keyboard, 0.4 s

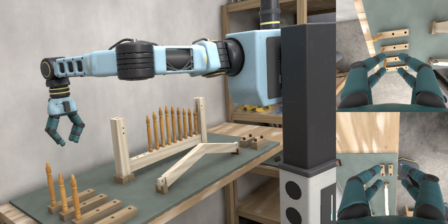R 487 173 1545, 0 100 0, 73 0 -69, 43, tips 19 -30 131, 19 30 131, -19 30 131, -19 -30 131. L -337 236 963, 1 100 1, 77 -1 63, 25, tips 19 21 131, 19 -20 131, -19 -21 131, -19 21 131. Base. Camera 485, -1 18 98, 100 8 0

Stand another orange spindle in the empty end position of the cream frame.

L> a20 f48 s31 e10
